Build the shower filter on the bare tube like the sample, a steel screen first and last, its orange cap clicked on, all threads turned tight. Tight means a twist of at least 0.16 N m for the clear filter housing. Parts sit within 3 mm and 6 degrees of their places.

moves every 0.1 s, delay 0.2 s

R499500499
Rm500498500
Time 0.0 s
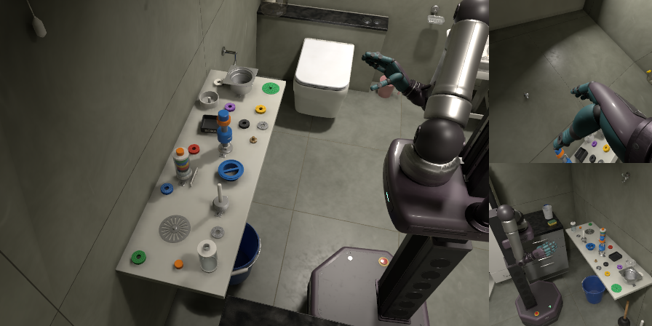C551 R598722526402492484490456589096t515488623i521606624m504606625r487607622l472604602e646655500

Ri498500500m500481499r500489501l500498501
Ri496500500m500456485r500458494l502476507
Ri495500500m502445462r502437467l506446496
R500499499m502460457r503450448l507440468
Ri498500500m502483470l505463455
Rr501497480l501490465
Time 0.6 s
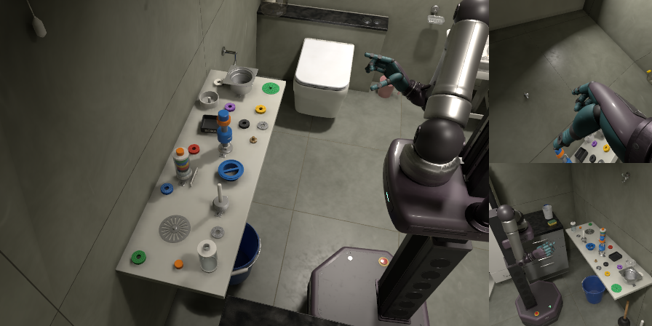C551 R598722526402492484490456589080t515488623i517606624m504560608r488561613l474575609e645655500

Rm500499494l500500486
Rm500500495r500501495l500501494
B502497500
Rr500500498 B508490500
Rr500500499 B517480500
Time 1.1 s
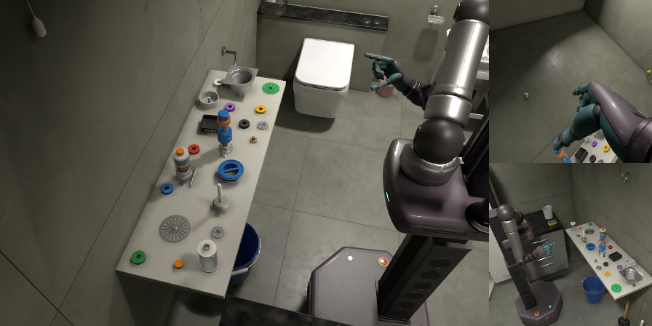C551 R598722526402492484490456589071t515488623i515605624m506543575r490540568l478539561e646655500

B527471500
B534462501
B539456501
B543451501
B545449500
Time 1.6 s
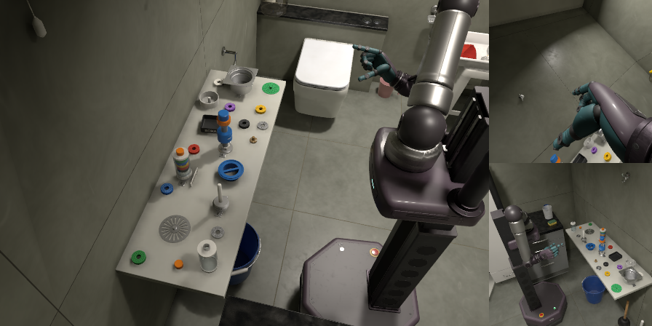C551 R588721540402492484489456589072t515488623i515606624m506543574r490540566l479539560e637655512

B545449500
B542452501
B538457501
B533463501
B526470500
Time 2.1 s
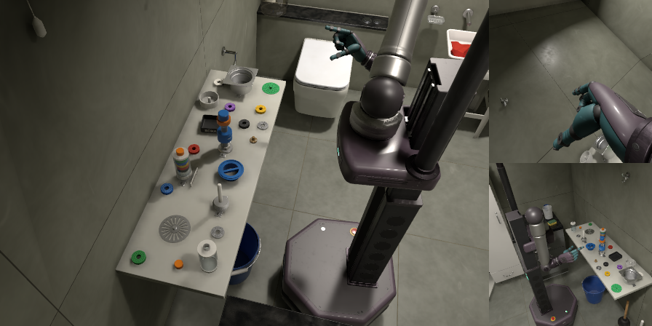C551 R568722569402492484489456589072t515488623i515606624m506543574r490540566l479539560e618655539

B518479500
B509490500
R502499497
hold
hold
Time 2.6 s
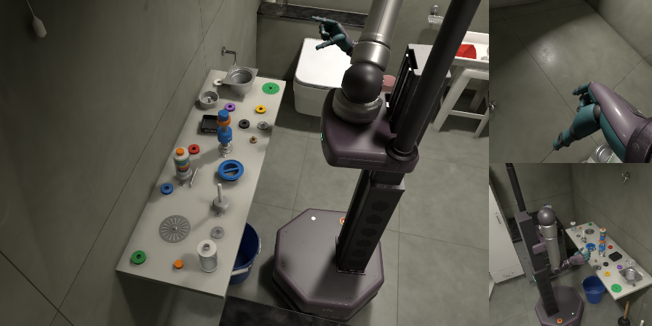C551 R559722581402492484489456589072t515488623i515606624m506543574r490540566l479539560e607655555

hold
hold
hold
hold
hold
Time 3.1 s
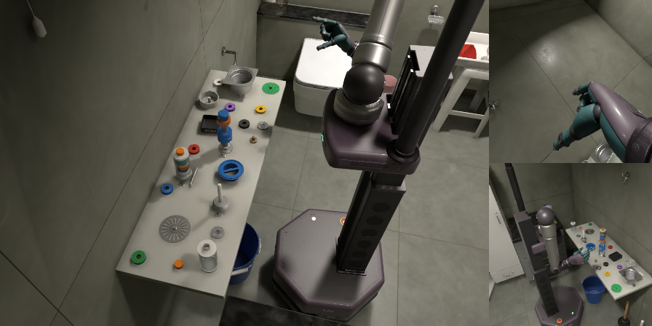C551 R560722580402492484489456589072t515488623i515606624m506543574r490540566l479539560e608655554

R500501499
R499505499e500506500
R499513499e500514500
R499522499e500523501
R500530499e501530503
R500531499e501531503
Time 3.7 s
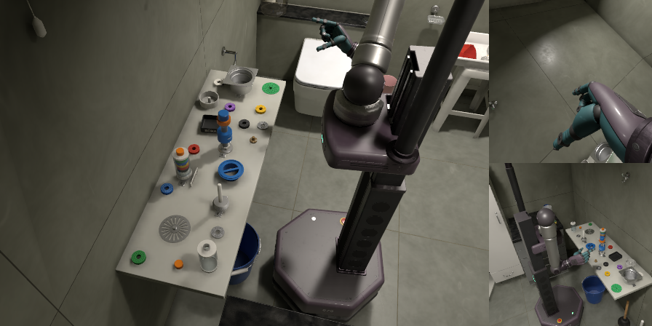C551 R560723581402492484489456589072t515488623i515606624m506543574r490540566l479539560e608657554

R500528499e501528501
R499525499e500525500
R499523499e500524499
R499524499e500525500
R500522499e499523499
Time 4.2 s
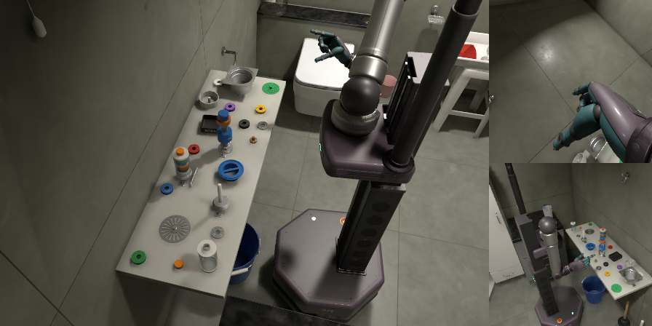C551 R560736581402492484489456589072t515488623i515606624m506543574r490540566l479539560e608669555

R500516499e499517496
hold
hold
hold
hold
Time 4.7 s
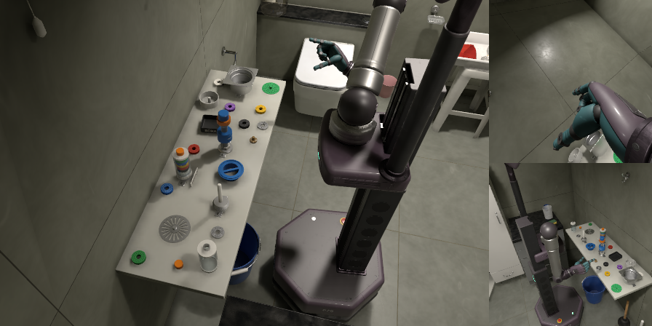C551 R560744581402492484489456589072t515488623i515606624m506543574r490540566l479539560e608677554

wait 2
R499500498
R497501498499499499500
R492502497497497498500
R485504495494494497500e497495498
R478506493491492495500e497493496
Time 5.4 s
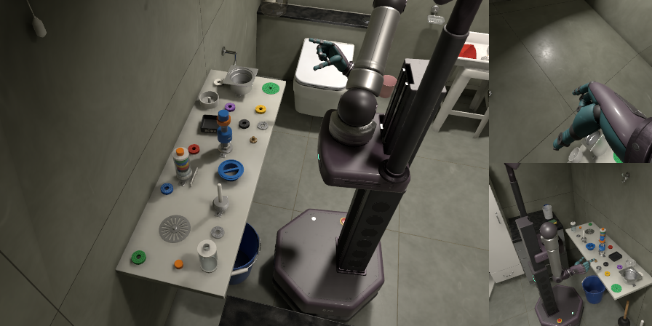C551 R559744580402492484489457589072t515488623i515606624m506543574r490540566l479539560e608677554

R472508490488490493500e496490495
R467510486486488490500e493487494
R463513482484485487500e491484492
R460516477482484484500e491483490
R459518473481483481500e490481488
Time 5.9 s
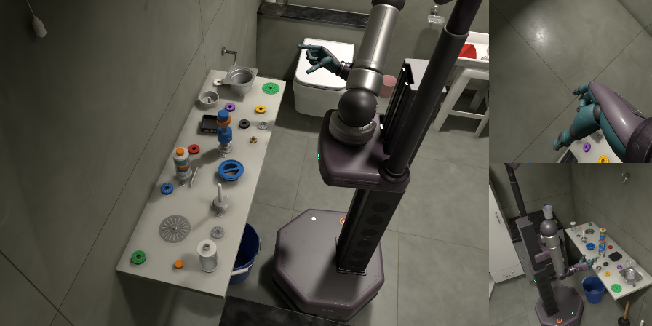C551 R549748576404498471473473592072t515488623i515606624m506543574r490540566l479539560e606674553

R459521468481483478500e488479487
R462524464483484474500e487478486
R466527462485485471500e486477484
R473529462487487468500e486476482
R479531463490489466500e486477481
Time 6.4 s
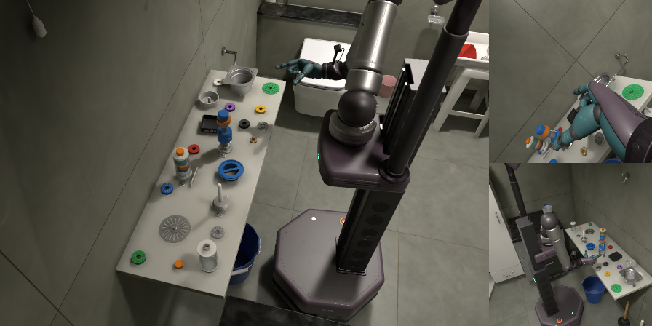C551 R532757563416514447448510585072t515488623i515606624m506543574r490540566l479539560e601667548

R487531466495491464500e485477479
R494530472500493463500e486477478
R500528479505496464500e485478477
R504524488509499466500e486479477
R507519496514501469500e486481477
